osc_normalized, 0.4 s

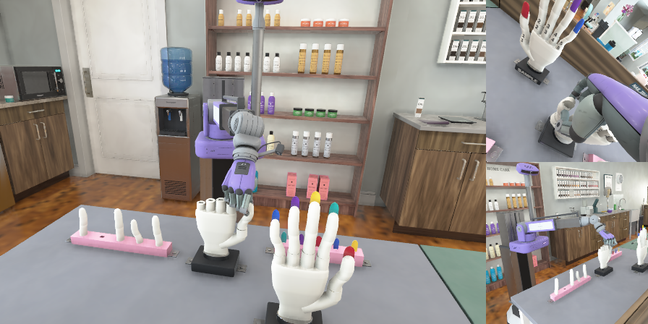R 828 97 962, 3 3 -100, 97 -23 2, 1, tips 19 31 104, 18 62 104, 7 32 70, -8 29 62, -18 31 56. Base. Camera 1468 64 1317, -95 3 -32, 2 100 3

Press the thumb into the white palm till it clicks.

[0.010, 0.000, 0.096, 0.000, 0.000, 0.000, 1.00, -0.012, -0.107, 0.073, -0.024, 0.101, 0.082, 0.000, 0.000, 0.000, 0.000, 0.000, 0.000, -0.003, -0.001, -0.006, 0.000, 0.000, 0.000]
